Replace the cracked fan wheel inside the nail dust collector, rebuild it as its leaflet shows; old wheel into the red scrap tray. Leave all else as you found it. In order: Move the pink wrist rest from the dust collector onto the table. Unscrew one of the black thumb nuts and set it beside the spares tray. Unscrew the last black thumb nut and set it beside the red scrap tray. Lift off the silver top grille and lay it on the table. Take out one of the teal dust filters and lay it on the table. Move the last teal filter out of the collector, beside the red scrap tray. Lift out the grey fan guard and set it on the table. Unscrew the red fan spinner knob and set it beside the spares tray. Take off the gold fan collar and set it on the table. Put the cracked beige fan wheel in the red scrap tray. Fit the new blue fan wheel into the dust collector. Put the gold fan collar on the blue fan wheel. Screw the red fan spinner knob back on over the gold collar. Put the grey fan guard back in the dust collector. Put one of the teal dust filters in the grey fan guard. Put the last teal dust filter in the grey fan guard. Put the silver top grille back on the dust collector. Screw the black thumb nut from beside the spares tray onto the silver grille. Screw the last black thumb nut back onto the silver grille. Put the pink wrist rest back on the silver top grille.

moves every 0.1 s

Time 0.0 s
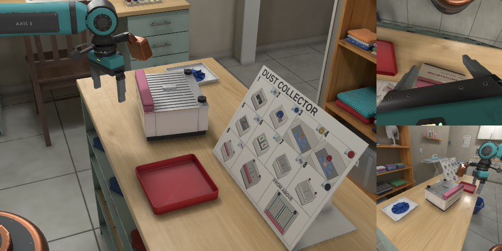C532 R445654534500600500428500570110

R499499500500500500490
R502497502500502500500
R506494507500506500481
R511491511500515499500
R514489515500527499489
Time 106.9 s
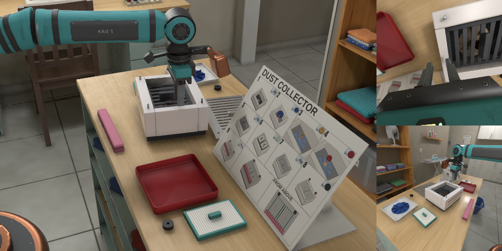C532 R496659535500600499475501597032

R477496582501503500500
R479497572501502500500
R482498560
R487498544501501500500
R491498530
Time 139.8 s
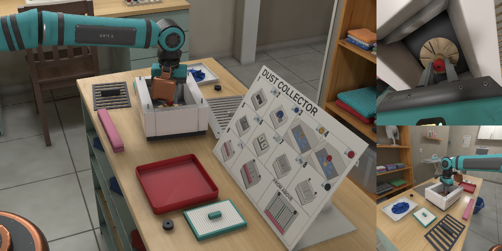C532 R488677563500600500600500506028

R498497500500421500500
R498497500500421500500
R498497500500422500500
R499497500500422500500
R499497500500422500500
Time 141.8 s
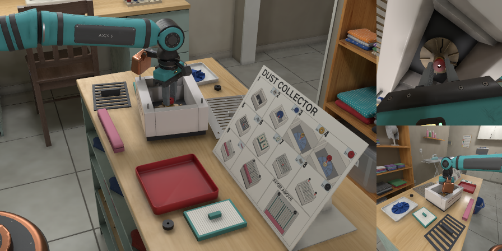C532 R488677563500600500454500411028

R498495501500434500500
R499498501500456500500
hold
hold
R498499500
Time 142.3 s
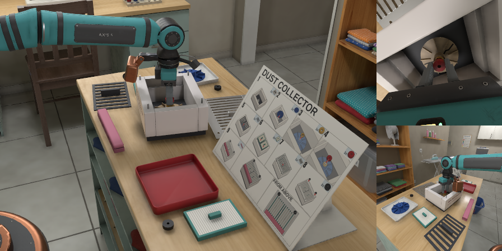C532 R488676563500600500501500400028

hold
hold
R498492500
R499483500
R499467500
R498453501
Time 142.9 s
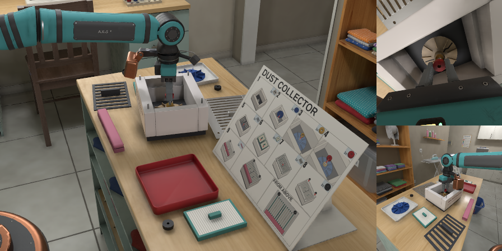C532 R488671563500600501501501400028

R498445505
R495446514499502500500
R491459535499507500500
R487476557500513500500
R483492575500521500500
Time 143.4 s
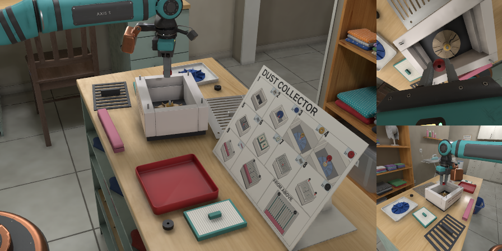C532 R486655574500600500493500400028

R481502584501527500500
R481508581501530500500
R482511575501529500500
R483518569501528500500
R484524566501528500500
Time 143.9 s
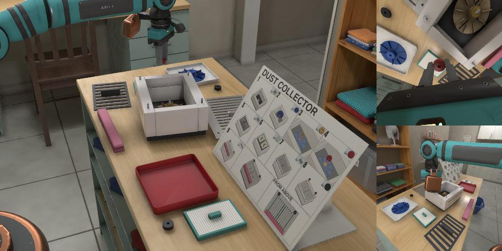C532 R479659603500600499457499410028

R484534569501530500500
R483540574501533500500
R482545577501534500500
R482548576501533500500
R484549568501527500500
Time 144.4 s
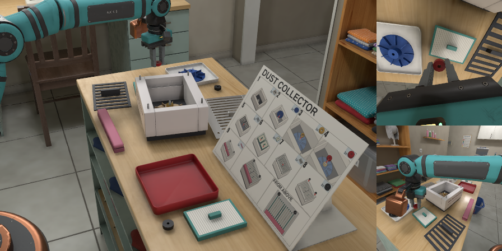C532 R473675631500600499423499436028

R487548557501521500500
R490543540
R494537524501507499500
R496529511
R498521504
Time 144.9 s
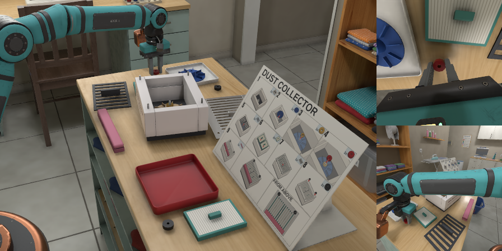C532 R470690644500600500414500448028

R499513501
hold
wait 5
R500499499
hold
hold
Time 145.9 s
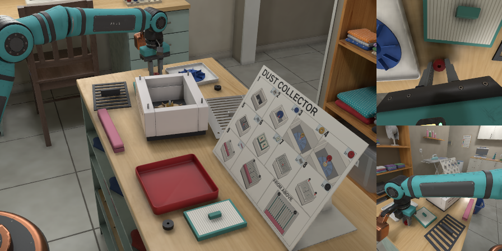C532 R470693644500600500414500448028

R500499499500500500518
hold
hold
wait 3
R499491499
R499482498
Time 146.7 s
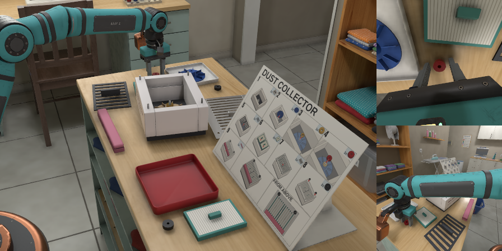C532 R470693644500600500414500448046

R501466492500503500500
R503453483500507500497
R506447468500518500500
R509447453500529500500
R511453444500539500500
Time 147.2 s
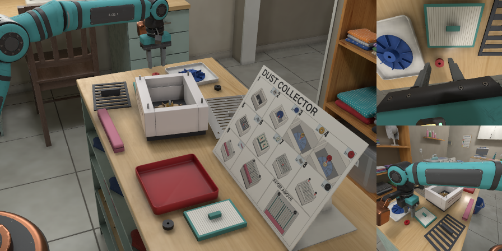C532 R472677636500600500408500461043

R511458441500546500500
R511462440500549500500
R512464440500550500497
R511466440500549500500
R511469441499548500500
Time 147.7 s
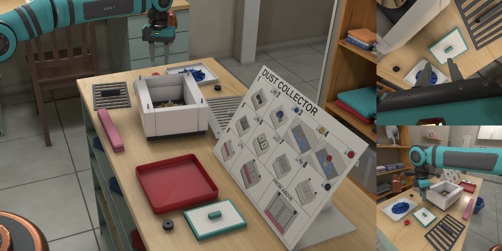C532 R477663614500600501403500523040

R511477441499546500500
R511486441499546500500
R512493439500546500500
R512497435500548500500
R513500432499547500500
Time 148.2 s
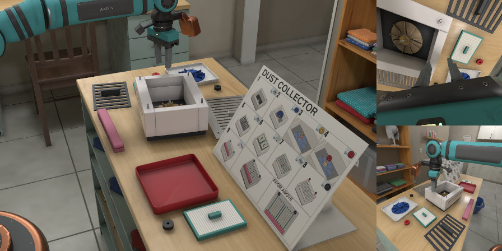C532 R482657591500600501435499576040

R513501431499545500500
R512501435499536499500
R511501443499525499500
R508500456499514499500
R505499469
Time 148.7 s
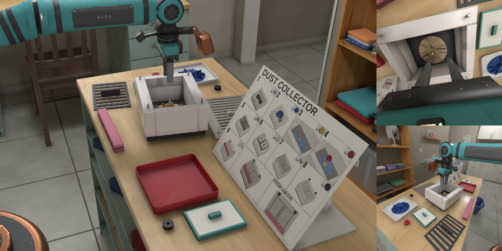C532 R487658567500600501476499597040

hold
R500499492
hold
R499499499500500500500
hold
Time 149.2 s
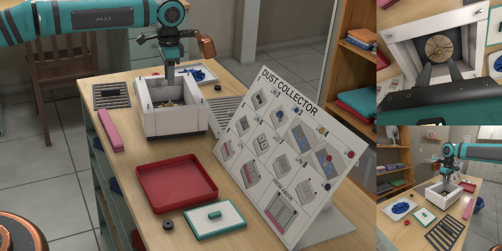C532 R488658563500600500477500597040

hold
hold
hold
R498498500
hold
R497498500
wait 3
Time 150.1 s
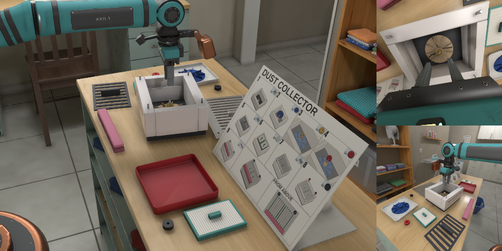C532 R488658563500600500478500597040

hold
R499504500
R499511500
R499523500
R499533500
R498539500
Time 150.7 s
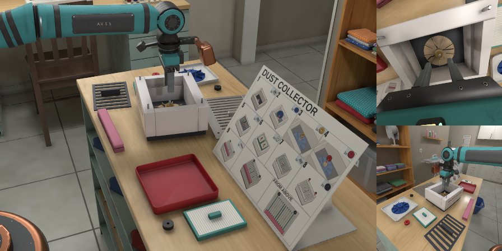C532 R488665563500600500478500597040

R498540500
R498536500
R499529500
R499522500
R499516500
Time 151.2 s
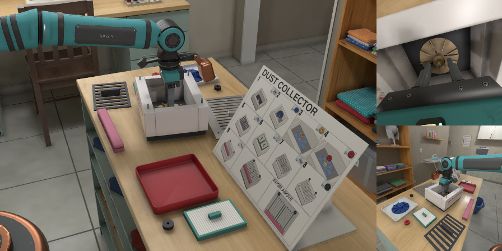C532 R488678563500600500477500597040

hold
R498504500
R498501500
hold
hold
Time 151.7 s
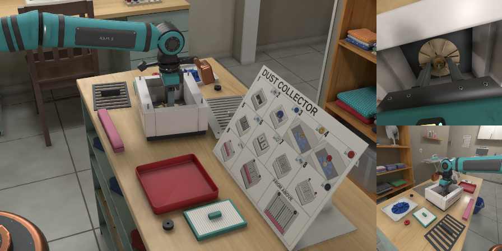C532 R488680563500600500478500597040

R499498500500500500460
hold
hold
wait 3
R499493500
R499487500
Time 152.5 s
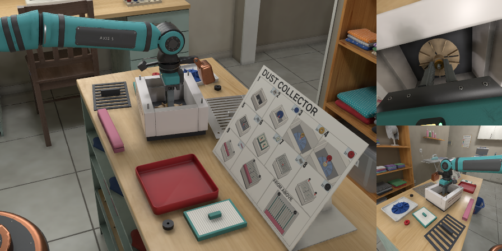C532 R488679563500600500478500597023

R499479500
R499473500
R499462500
R498452500
R497445496
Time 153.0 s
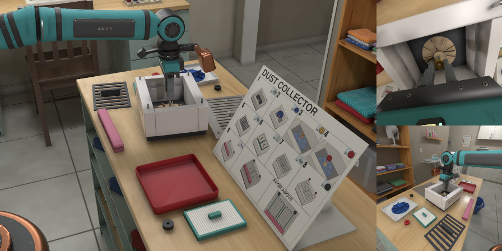C532 R488667563500600500478500597023

R493446490
R485457471
R476471452
R468485434
R464495425
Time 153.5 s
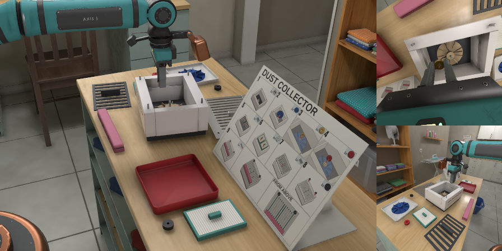C532 R481654548500600501478499597023

R463502422
R464506423
R467507431
R471509440
R476520450
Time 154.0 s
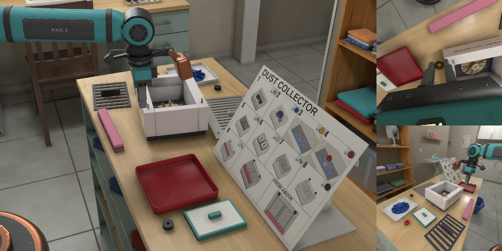C532 R469657521500600501478499597023

R479534458
R481552462
R482563464
R484566469
R488563475
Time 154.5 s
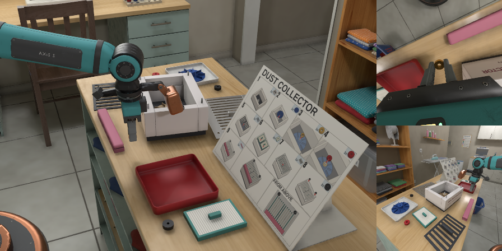C532 R463678507500600501478499597023

R491551485
R494540491
R496529496
R498520499
R499512500
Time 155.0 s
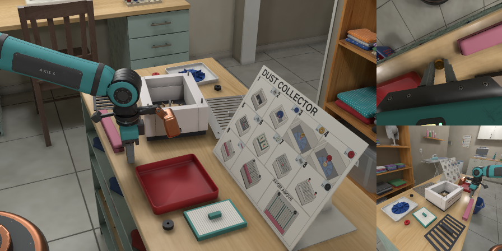C532 R461692504500600500478500597023

hold
hold
hold
hold
R499499500500500500517
hold
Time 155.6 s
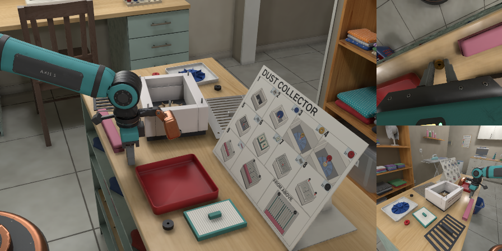C532 R462693504500600500478500597036

hold
hold
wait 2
R499491500
R499481501500500499503
R501462505
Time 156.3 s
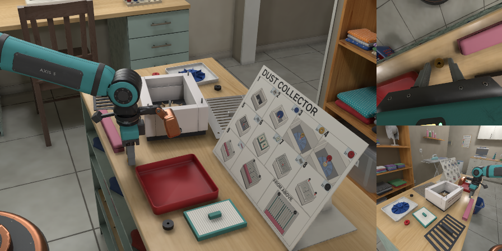C532 R462691504500600500478500597043

R503445510
R508431519500500500500
R511425527500500500504
R514429533
R515440538
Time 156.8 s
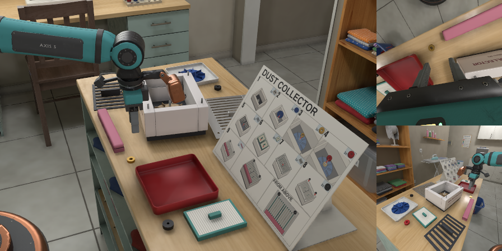C532 R465666512500600500477500597047

R519459546
R523477555
R529490567
R533496576
R535498580
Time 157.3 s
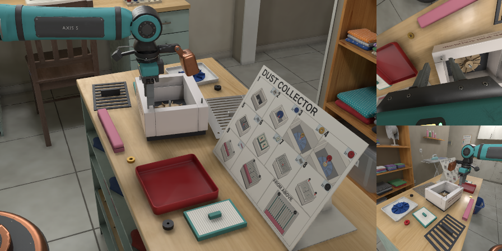C532 R476658535500600500478500597047

R534499579
R530499571
R525499560
R518499545
R512499531
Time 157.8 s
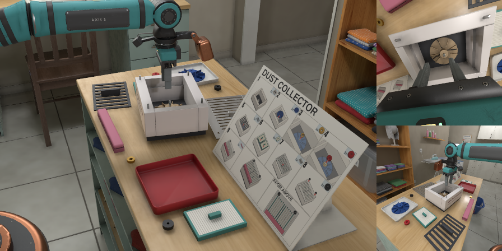C532 R486658560500600500478500597047

R507499518
hold
hold
hold
hold
R498506500
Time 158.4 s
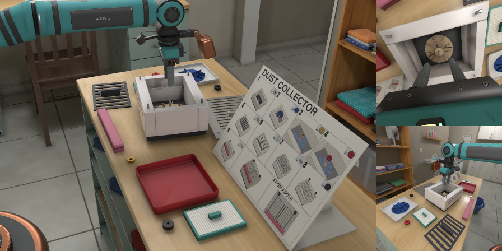C532 R488658563500600500477500597047

R498514500
R498526500
R499536500
R499543500
R499545500
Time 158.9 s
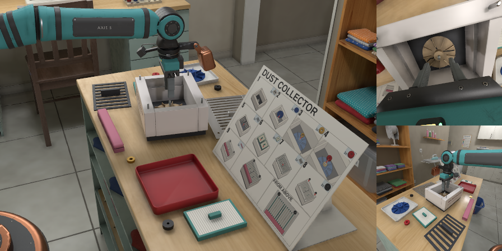C532 R488670563500600500477500597047

R499540500
R498534500
R498526500
R498518500
R498511499
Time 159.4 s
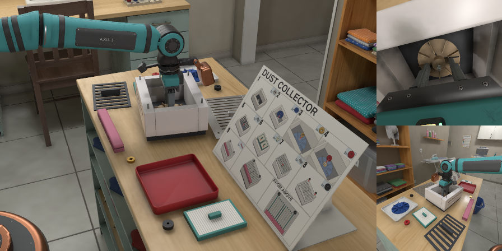C532 R488682563500600500477500597047

hold
R499501500
hold
R499499500500500500460
R499498500500500500460
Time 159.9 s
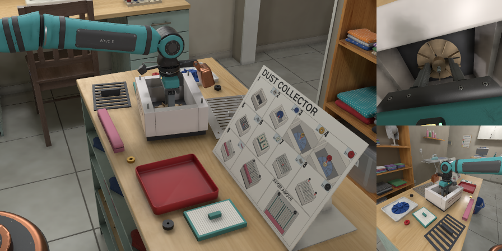C532 R488683563500600500477500597034

R499498500500500500460
R499498500500500500490
R498498500500500500490
R498498500500500500490
hold
hold
R499499500
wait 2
R499492500
R499486500
R499478500
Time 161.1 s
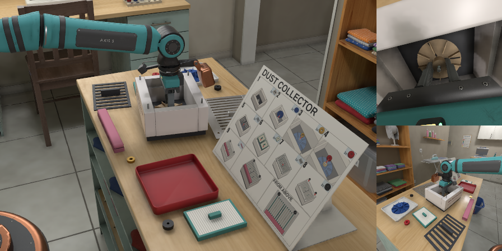C532 R488682563500600500477500597031

R499474500
R498472500
R498470500
R499464500
R499457500
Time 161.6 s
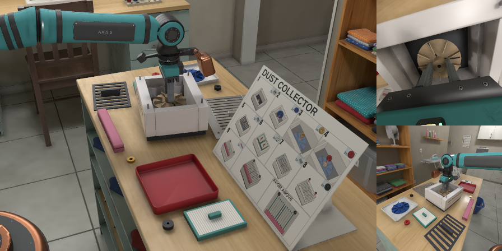C532 R488672563500600500477500597031

R499448499
R499443494500501500500
R500449477500502500500
R502461455500503500500
R504478433500506500500
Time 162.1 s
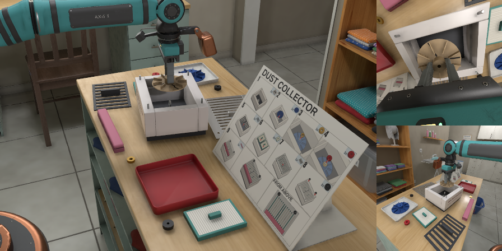C532 R488653558500600500479500598031

R505491418500509500500
R505502411499512500500
R505509408499513500500
R505517409499513500500
R505524409499513500500
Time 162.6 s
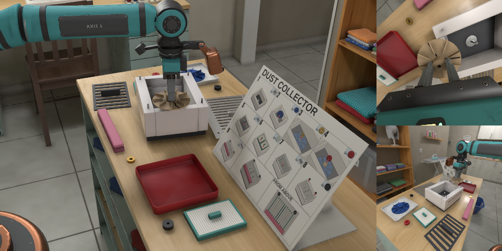C532 R491653525500600501493499600031

R505531411499513500500
R505536413499513500500
R504540417499512500500
R504543422499511499500
R503540432499509499500
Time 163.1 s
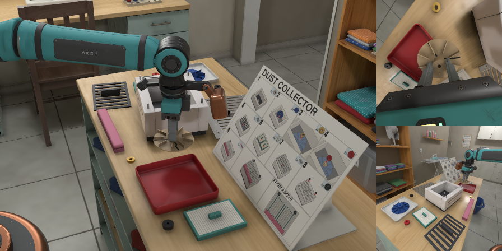C532 R494667493499600501510499600031

R503535443
R502525458499503500500
R501517471
R499509483
hold
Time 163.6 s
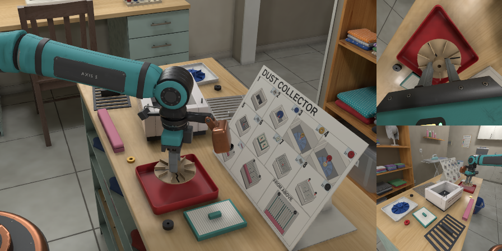C532 R495677476500600500515500599031

hold
hold
hold
R499506501
R499514501
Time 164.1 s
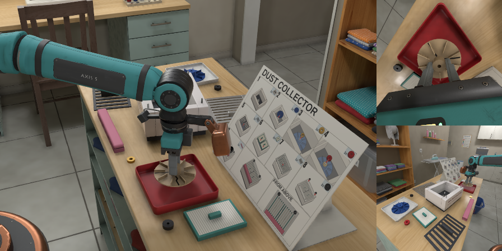C532 R495679475500600500515500599031

R499523501
R499526501
R499524500
R499520500
hold
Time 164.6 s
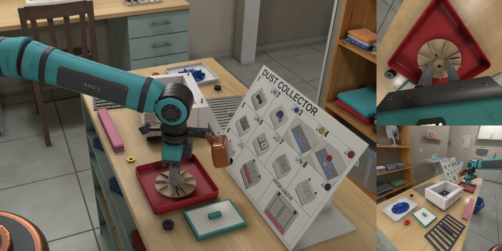C532 R495688475500600500515500599031

hold
hold
hold
R499499500500500500517
hold
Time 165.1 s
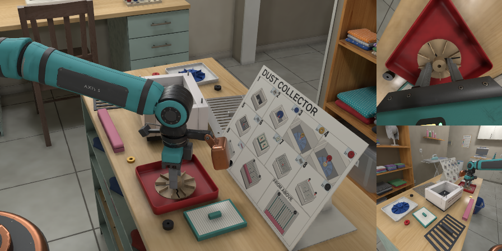C532 R495689475500600500515500599048

hold
hold
hold
R498499500
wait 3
R499498500
R499491500
R499482502
